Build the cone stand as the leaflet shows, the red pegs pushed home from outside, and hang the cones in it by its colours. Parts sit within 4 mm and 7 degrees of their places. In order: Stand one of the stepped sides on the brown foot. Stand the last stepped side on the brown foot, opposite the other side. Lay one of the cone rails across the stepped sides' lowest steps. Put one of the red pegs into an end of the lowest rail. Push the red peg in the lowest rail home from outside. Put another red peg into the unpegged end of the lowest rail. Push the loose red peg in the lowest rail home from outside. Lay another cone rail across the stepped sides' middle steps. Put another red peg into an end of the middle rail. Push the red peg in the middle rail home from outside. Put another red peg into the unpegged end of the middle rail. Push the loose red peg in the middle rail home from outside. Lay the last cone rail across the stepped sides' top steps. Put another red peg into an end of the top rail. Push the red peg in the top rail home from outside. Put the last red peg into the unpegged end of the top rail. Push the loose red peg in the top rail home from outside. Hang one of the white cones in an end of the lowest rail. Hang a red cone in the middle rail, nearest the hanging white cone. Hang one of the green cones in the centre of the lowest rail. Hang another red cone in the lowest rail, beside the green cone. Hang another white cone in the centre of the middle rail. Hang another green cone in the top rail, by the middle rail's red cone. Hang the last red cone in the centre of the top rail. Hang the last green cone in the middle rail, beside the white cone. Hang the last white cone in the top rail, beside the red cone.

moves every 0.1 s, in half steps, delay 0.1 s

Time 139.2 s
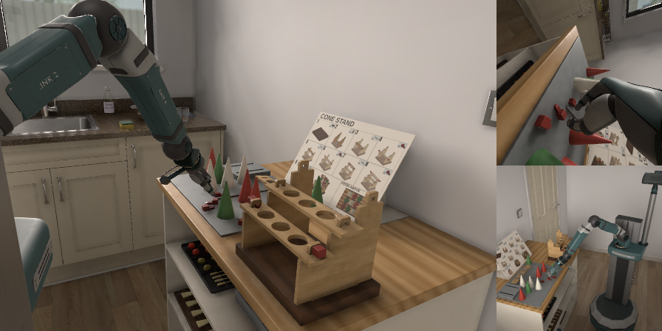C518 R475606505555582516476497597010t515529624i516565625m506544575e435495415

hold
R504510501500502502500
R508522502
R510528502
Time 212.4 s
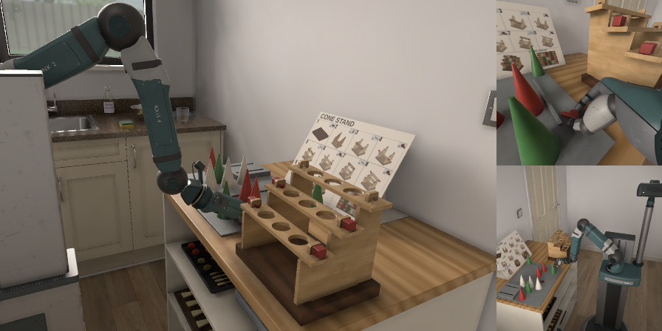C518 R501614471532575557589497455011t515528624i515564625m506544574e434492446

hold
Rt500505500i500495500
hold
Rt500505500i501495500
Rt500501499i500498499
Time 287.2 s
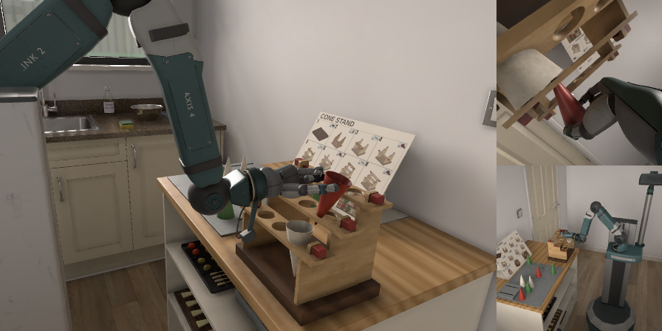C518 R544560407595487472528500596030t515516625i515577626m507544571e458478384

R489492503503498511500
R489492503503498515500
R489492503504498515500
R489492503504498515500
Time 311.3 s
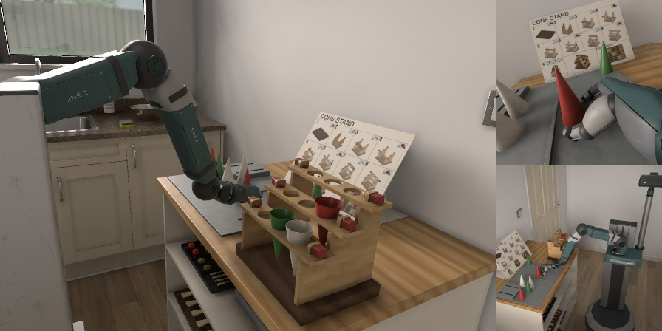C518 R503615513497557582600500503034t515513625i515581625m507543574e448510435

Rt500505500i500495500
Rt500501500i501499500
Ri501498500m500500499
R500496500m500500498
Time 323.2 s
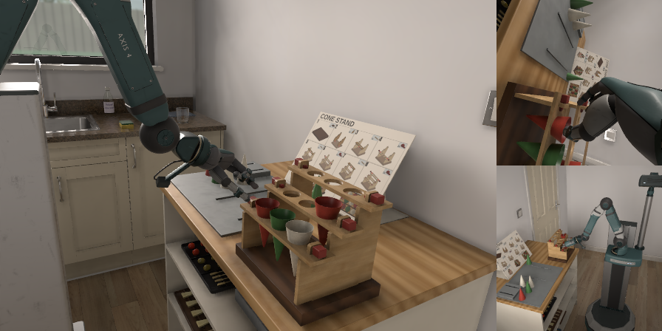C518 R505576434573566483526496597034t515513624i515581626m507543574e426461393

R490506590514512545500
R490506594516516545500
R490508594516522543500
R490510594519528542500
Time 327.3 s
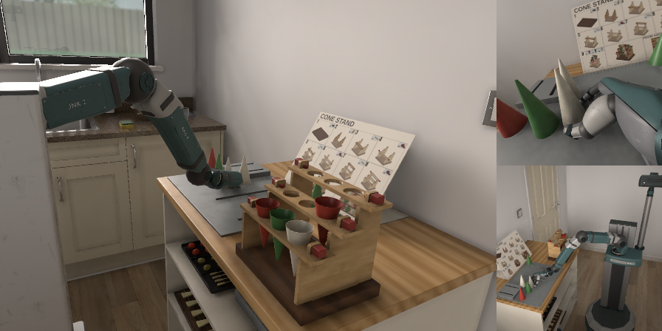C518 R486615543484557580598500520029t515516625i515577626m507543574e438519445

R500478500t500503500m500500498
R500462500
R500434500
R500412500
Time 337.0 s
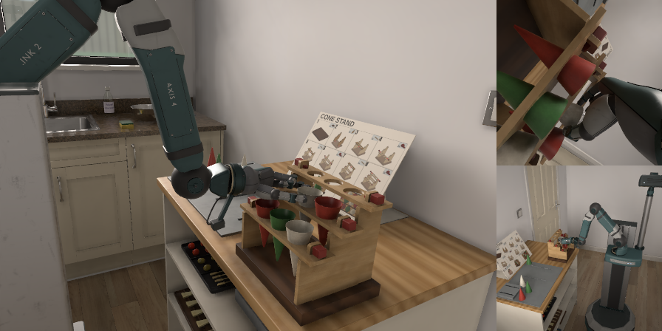C518 R532571422596513475526499597033t515513624i515580625m507543573e449477396

R465476508500496500500
R474482506500496500500
R486490505
hold
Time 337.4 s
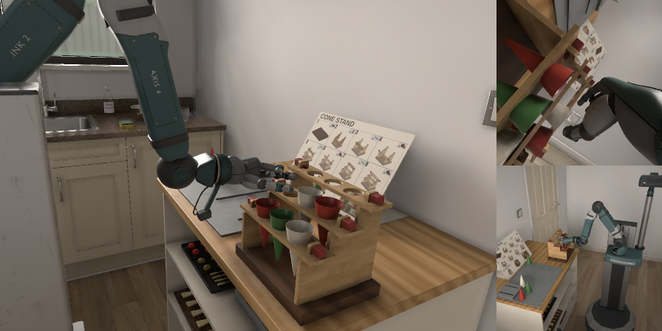C518 R525566424597513478523500597033t515513624i515580625m507543574e443472396

hold
hold
hold
R495498511503498505500t500499500i500502501
R490494526503496513500
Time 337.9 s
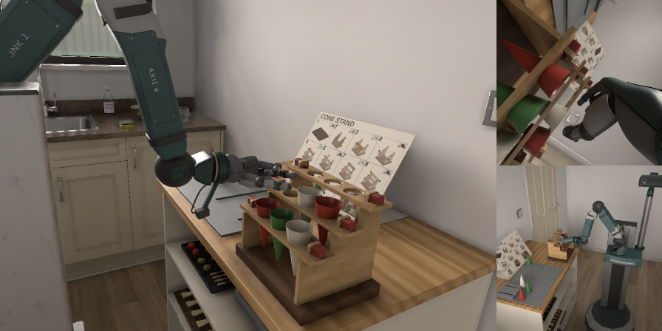C518 R525566424597513478522500598033t515513624i515580625m507543574e443471396

R482490549506492528500i500501500
R475490568507490539500
R470494581510492546500
R468500589509494549500
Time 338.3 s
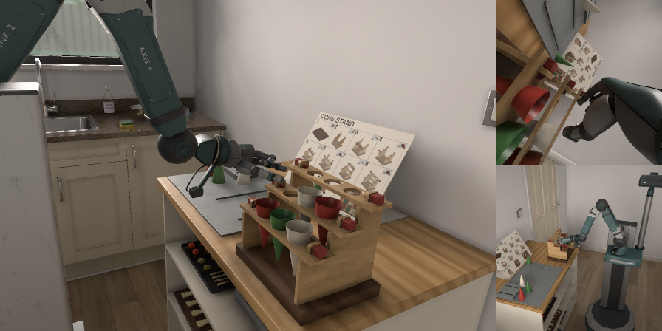C518 R521565435593534484517499599035t515512624i515581625m507543574e434466395

R470506591508496551500
R470512591507500549500
R470520591509504549500
R470528591509508549500
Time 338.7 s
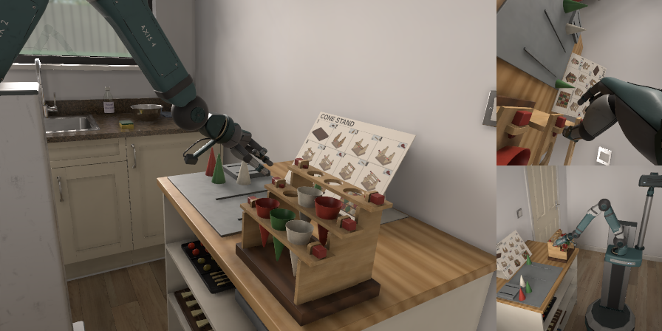C518 R514568454575566489516499599035t515512624i515581625m507543574e427463397

R470530591509512549500
R470532591511518548500
R472532592513526546500
R472534590516532545500
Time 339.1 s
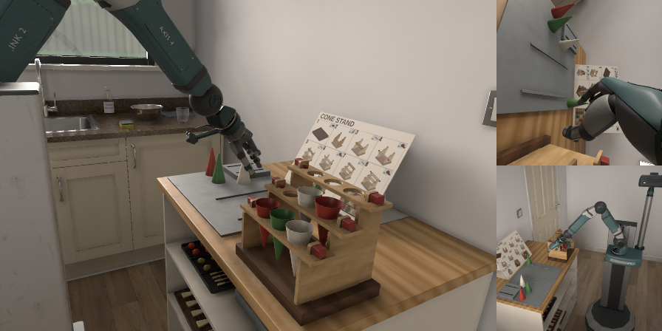C518 R507576472545588488527500596035t515512624i515581625m507543574e430467405

R473534588520538544500
R473534588523544543500
R473534586525548541500
R472536584530550538500
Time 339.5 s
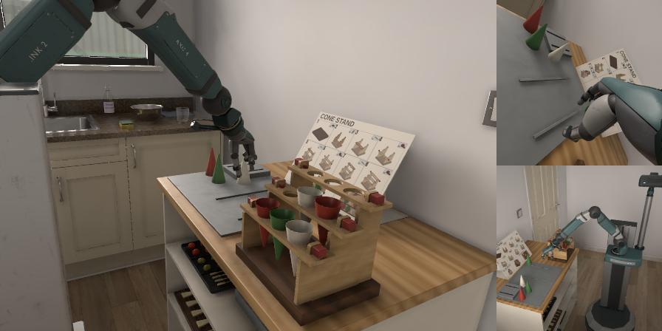C518 R501583491512599493554500584035t515512624i515581625m507543574e435475416

R470536581533552535500
R470536581538552532500
R470538579540548528500
R469540579541544526500
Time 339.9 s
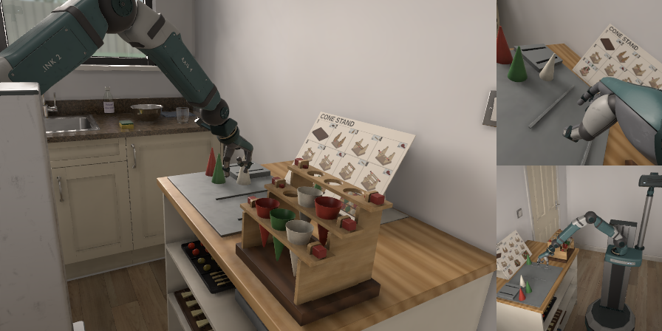C518 R494591509488598518581500559035t515512624i515581625m507543574e437484425

R467540578544538523500
R467540578545532519500
R467540578545526517500
R467542576548522516500
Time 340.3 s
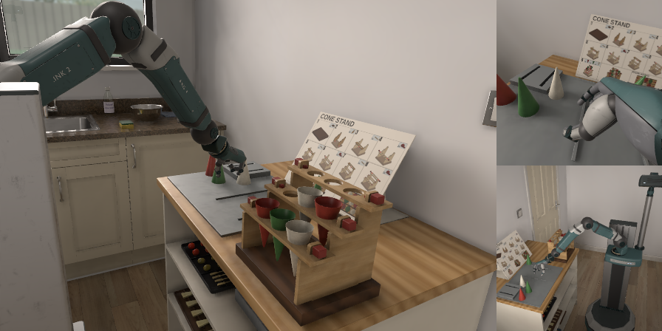C518 R487599527481584550593500536035t515512624i515581625m507543574e436493434

R468542574546516513500
R471538569542512512500
R479528553533508508500
R486518534521504505500
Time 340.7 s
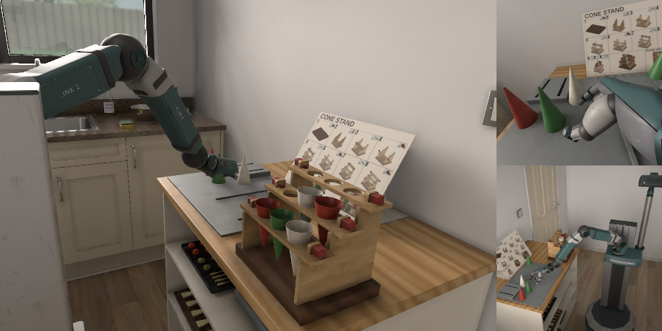C518 R481607543480563575597500525035t515512624i515581625m507543574e435508443

R494508515
R499502504504500501500
hold
hold
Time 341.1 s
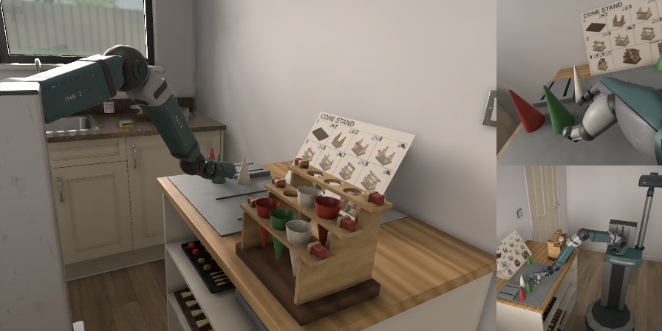C518 R479608546480557580597500524035t515512624i515581625m507543574e435513446

R497508512500498498500
R496518526
R492526533500496500500
R492526533
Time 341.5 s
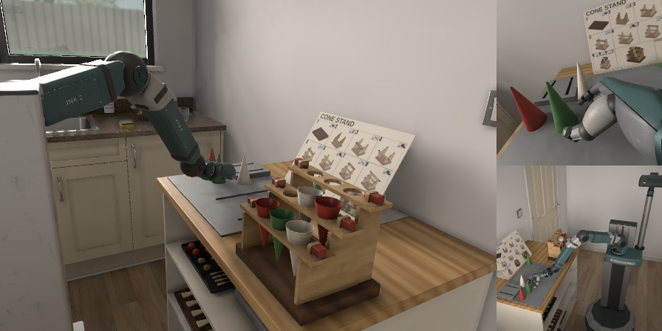C518 R479611549480557579597500525035t515512624i515581625m507543574e435516447

R493522529500496500500
R494516525
R497510514
R499504504
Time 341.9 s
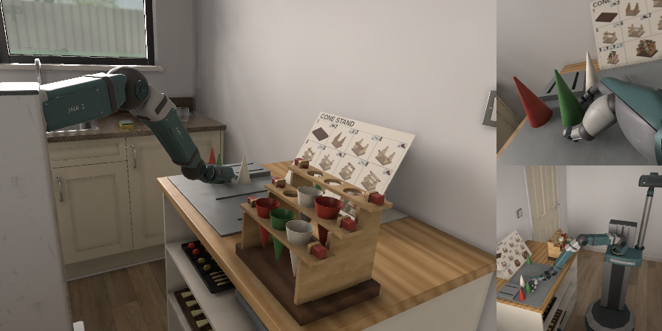C518 R477615555478557579596500527035t515512624i515581625m507543574e434524449

hold
Rt500505500i500495500
hold
Ri500495500
Rt499504500i500495500
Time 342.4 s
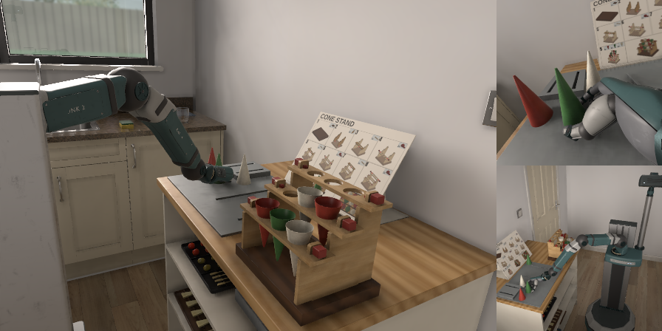C518 R477615555478557579596500527030t516515625i515578625m507543574e434525449

Rt500501500i501498500
Rm500500499
Rm500500498
R500496500i500499500
R500492500t500503500i500498500
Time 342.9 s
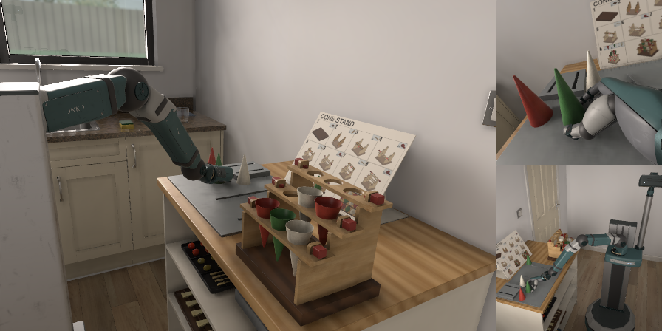C518 R477615555478557579596500527029t516515625i516577625m507543573e434525449

R500478500
R500462500
R500436500
R500412500m500500499
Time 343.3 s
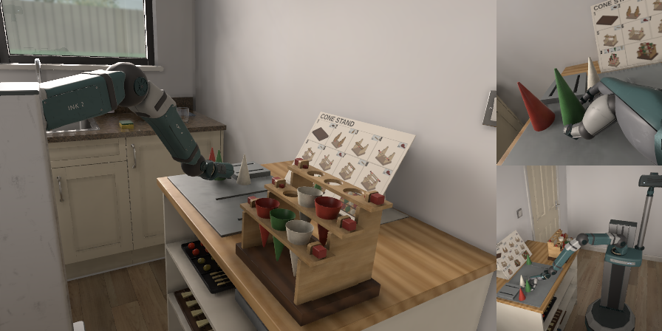C518 R477611555478557579596500527029t516516625i515577626m507543572e433521449

R498398500
R498400500
R498420500
R500448500
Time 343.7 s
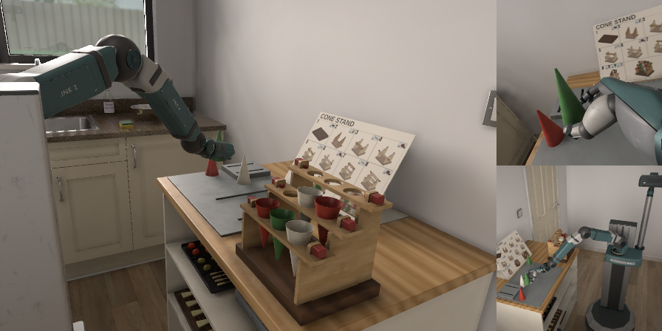C518 R477591555478557579596500527029t516516625i515577626m507543571e431506444

R500474502
hold
hold
hold
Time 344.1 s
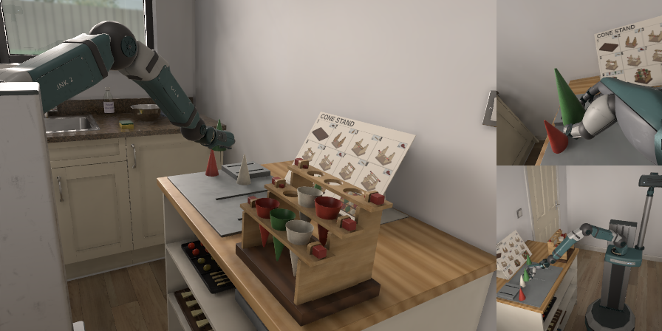C518 R477584555478557579596500527029t516516625i515577626m507543571e430502443

R507496489494500499500
R516490477488498497500
R529478456477496492500
R540472438467494490500
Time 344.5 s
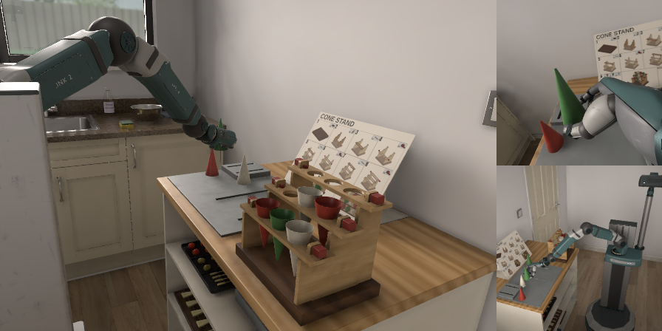C518 R479583552478562575596500528029t516516625i515577626m507543571e431500441

R548464427462492489500
R552464422458488488500
R554464422458484486500
R553466424459480484500
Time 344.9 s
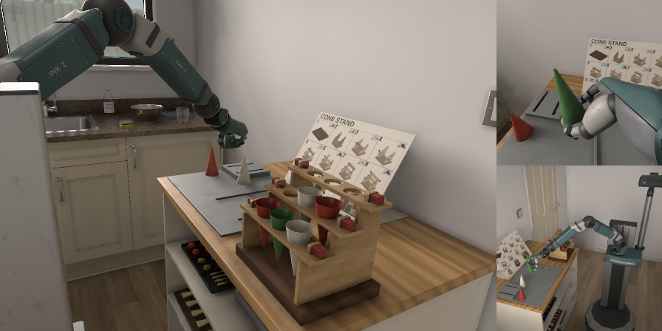C518 R490576536481582553594500535029t516516625i515577626m507543571e433490433

R553466424459474482500
R554466422460470480500
R552466422462466478500
R552466422465462475500
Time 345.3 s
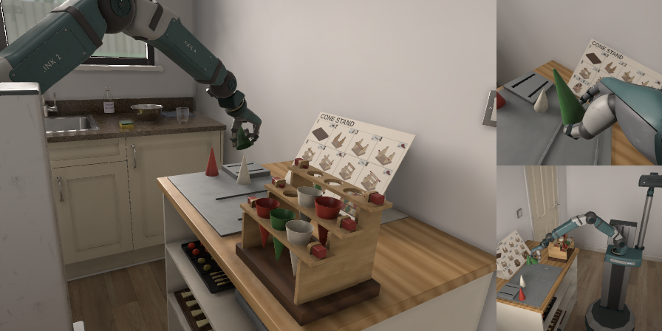C518 R501570519486596524585499552029t516516625i515577626m507543571e435484426

R550468422465458473500
R550470422468456472500
R548470421471456468500
R548470419473456467500
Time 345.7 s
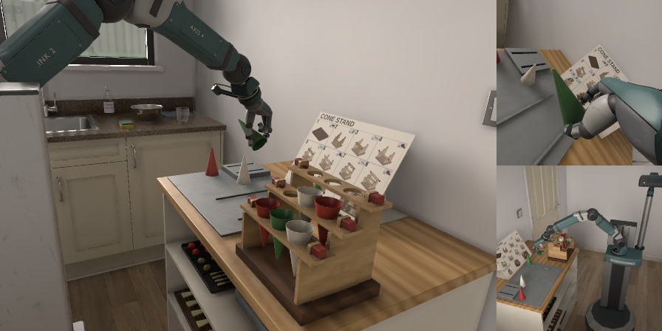C518 R512563502503600498566499575029t516516625i515577626m507543571e437480419

R547470417475460465500
R547472417478464462500
R547472415481468460500
R547472415481472460500
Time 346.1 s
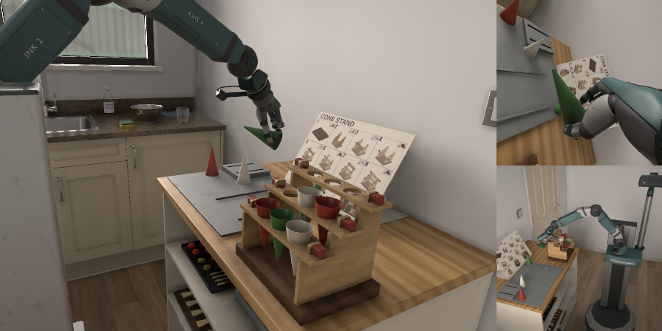C518 R523557484532594487542499591029t516516625i515577626m507543571e436473411

R548474413483478459500
R550474413485482459500
R550474413486486457500
R550474413488490458500
